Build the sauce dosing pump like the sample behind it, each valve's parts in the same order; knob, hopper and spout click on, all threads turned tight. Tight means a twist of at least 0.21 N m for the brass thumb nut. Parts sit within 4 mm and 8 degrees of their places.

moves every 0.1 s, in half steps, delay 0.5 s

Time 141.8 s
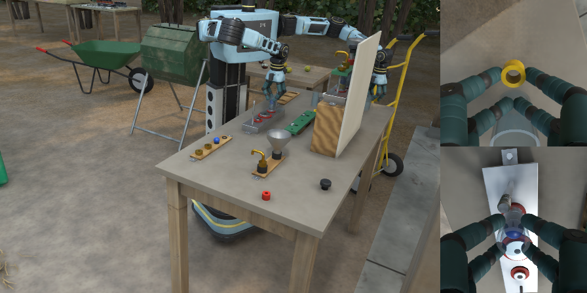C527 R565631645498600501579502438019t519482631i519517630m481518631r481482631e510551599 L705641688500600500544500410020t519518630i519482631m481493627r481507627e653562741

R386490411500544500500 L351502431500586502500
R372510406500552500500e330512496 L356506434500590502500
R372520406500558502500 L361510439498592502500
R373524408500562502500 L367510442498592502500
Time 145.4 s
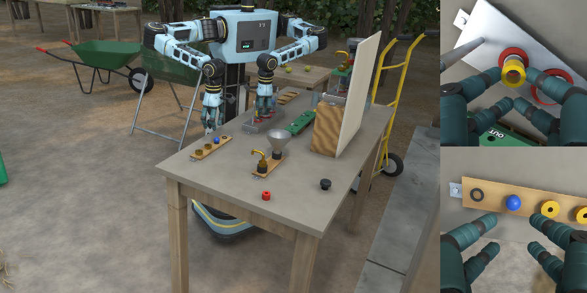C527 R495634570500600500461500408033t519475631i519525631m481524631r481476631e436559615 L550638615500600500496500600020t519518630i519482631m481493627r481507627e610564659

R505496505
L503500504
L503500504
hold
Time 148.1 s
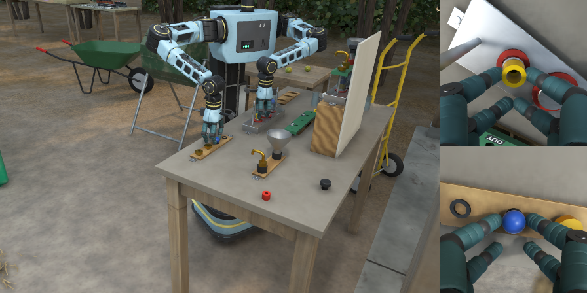C527 R495650570500600500461500408023t519481631i519520631m481519631r481480631e440561611 L550641615500600500496500600020t519518631i519482631m481493627r481507627e610566659

Rt500509497i500486495m500492497r500507497
Rm500497499
Rr500502500
hold
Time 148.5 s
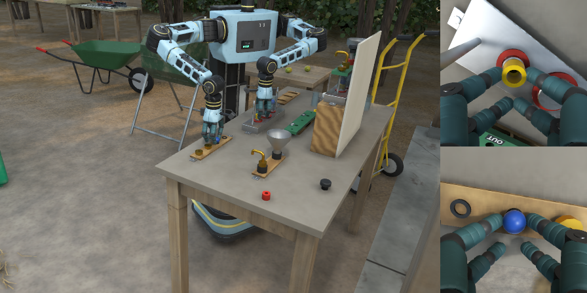C527 R495650570500600500461500408021t519482631i519519631m481515630r481484630e440561611 L550641616500600500496500600020t519518631i519482631m481493627r481507627e610566659

hold
Lt500496499i500507498m500501500r500499500
Lt500501500i500501500m500501500r500501500
Lt500502500i500498500m500498500r500502500
Lt500504500i500496500m500495500r500504500
Lt500504499i500495499r500505500
Lt500503500i500497500m500494501r500505501
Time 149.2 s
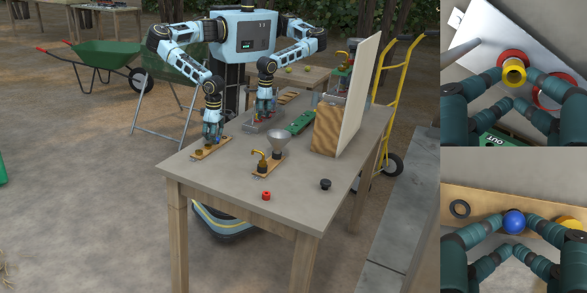C527 R495650570500600500461500408020t519483631i519518631m481506627r481492628e440561611 L550641615500600500496500600020t519519631i519482631m481493628r481507627e610566659

Lt500501500m500492502r500508502
Lm500491502r500509502
Lm500492502r500508502
Lm500494502r500506502
hold
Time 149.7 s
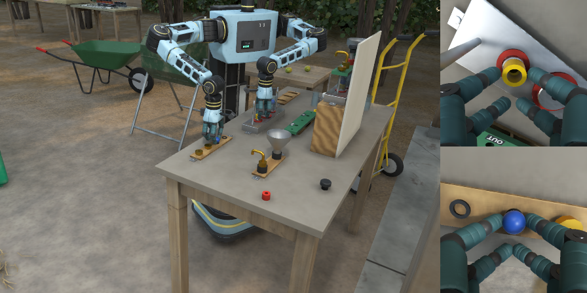C527 R495650570500600500461500408020t519483631i519518631m481506627r481492628e440561611 L550641616500600500496500600029t519523631i519478631m481489628r481511628e610566659

hold
hold
Lr500501500
R501488504 L500488502
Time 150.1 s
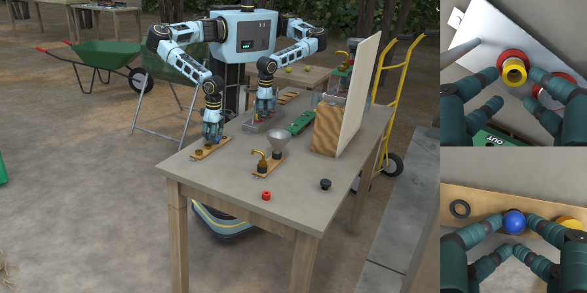C527 R495650570500600500461500408020t519483631i519518631m481506627r481492628e440561611 L550641615500600500496500600030t519524631i519477631m481480630r481520630e610566659

R501472504 L500472502
R519458510500494500500 L507446507498498500500t500512500i500488500m500487500r500513500
R548452525500484500500 L521424514498492500500t500515500i500485500m500484500r500515500
R582450540500474500500 L552418526498484500500
R609442553500466500500 L593430544500476500500
R625436560500462500500 L625452560502468500500m500497500
R632432565500460500500 L643472569502462500500
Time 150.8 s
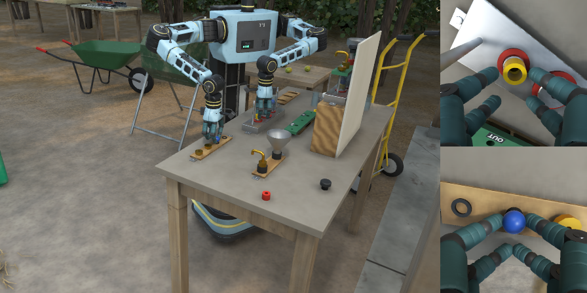C527 R495648570500600500461500408020t519483631i519518631m481506627r481492628e439560611 L550639615500600500496500600030t519523631i519477631m481478631r481523631e610565659

R634432566500462500500 L648488572502456500500
R632432565500464500500e599464455 L650494573502452500500
R629438569500460500500e608462461 L650496573502450500500
R626444578502450500500e610464469 L650498575502448500500
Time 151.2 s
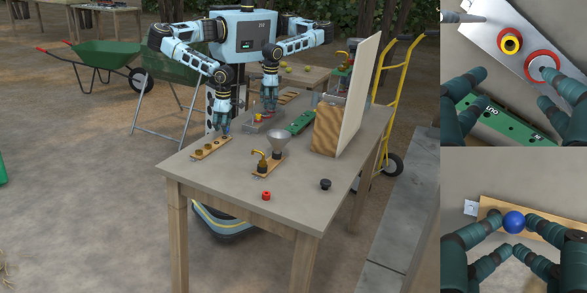C527 R507640575500600500473500404020t519483631i519518631m481506627r481492628e443558608 L558626619500600499489501599058t519538631i519463631m481463631r481536631e620558663

R610464590502432500500e604476479 L650498575502446500500
R586488599502412500500e587486486 L650498573502442500500
R543516591502402498500 L650498573502442500500
R497536574502404498500 L648498574502442500500
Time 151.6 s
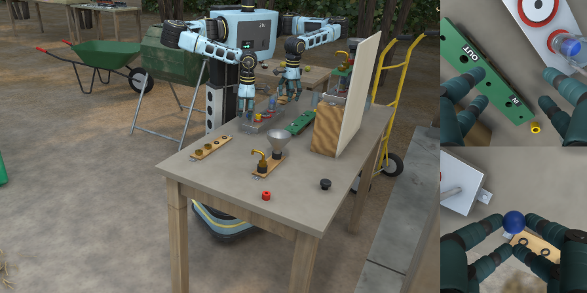C527 R530628586499600500497499400020t519483631i519518631m481506627r481492628e458553600 L583623631500600499464501593060t519538631i519462631m481462631r481537631e640555681

R465546548502420498500 L648498574502442498500
R448546527502440500500 L648496572502444498500
R452540514502460500500 L649496571502444498500
R465532507500474500500 L649498571502446498500
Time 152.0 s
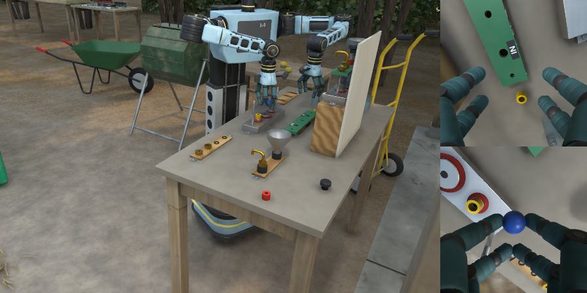C527 R550621600499600499534500406020t519483631i519518631m481506627r481492628e476548595 L610622643499600499436500577060t519538631i519462631m481462631r481537631e653555706

R478524504500486500500 L652498573502448498500
R490516502 L650500573502452498500
R496510501 L648498572502456500500
R498504500 L639498569502462498500
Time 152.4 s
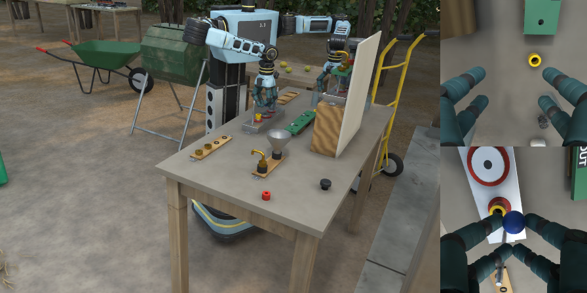C527 R548628611500600500576500435020t519483631i519518631m481506627r481492628e476551595 L636622655499600499414500551060t519538631i519462631m481462631r481537631e655557730

L625498562502470498500
L603498552502476498500
L578500539502484498500
L553504528502490498500
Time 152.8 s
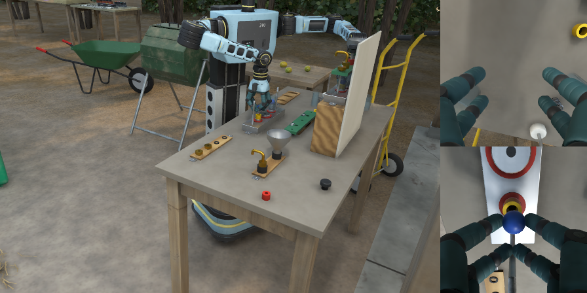C527 R543633612500600500583500445020t519483631i519518631m481506627r481492628e472554595 L662621667499600499402499522060t519538631i519462631m481462631r481537631e652559744

L530508516502494498500
L512510508
L503508504
hold
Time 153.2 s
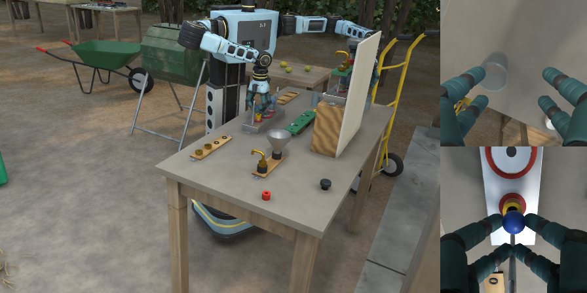C527 R543633612500600500583500445020t519483631i519518631m481506627r481492628e473554595 L685621678499600499400499502060t519538631i519462631m481462631r481537631e651560747

hold
hold
hold
hold
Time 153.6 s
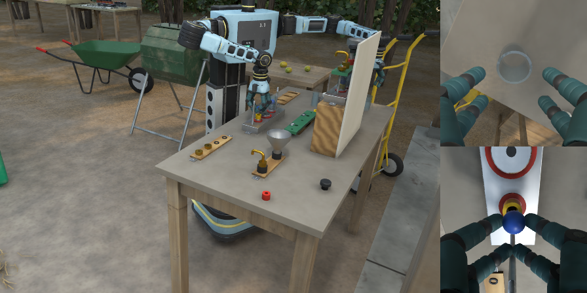C527 R543633611500600500583500445020t519483631i519518631m481506627r481492628e473554595 L692622682499600500400499497060t519538631i519462631m481462631r481537631e651560746

R496500499 L496496499
R494500499 L494496499
hold
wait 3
R498508502 L496520501
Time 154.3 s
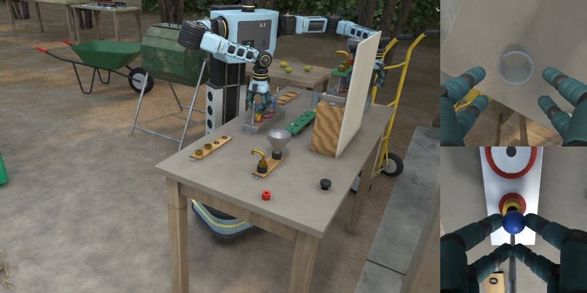C527 R543633611500600500583500445020t519483631i519518631m481506627r481492628e473554595 L692623682500600500400500497060t519538631i519462631m481462631r481537631e651560746

R499518504 L496542499
R499522504 L496564499
R498518502 L496570499t500495500i500505500m500505500r500495500
R498512500 L496562501
R496508501 L496546501t500495500i500505500m500505500r500495500
